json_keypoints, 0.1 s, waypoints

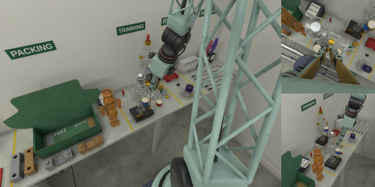R 520 -195 1003, 24 8 -97, 32 -95 0, 16. Camera 49 169 1566, 60 -36 -72, -51 -86 0
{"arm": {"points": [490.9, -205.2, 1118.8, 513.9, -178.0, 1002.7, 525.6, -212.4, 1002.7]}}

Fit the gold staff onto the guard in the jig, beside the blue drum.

{"arm": {"points": [490.7, -205.1, 1111.9, 514.8, -181.1, 995.8, 524.4, -209.7, 995.8]}}
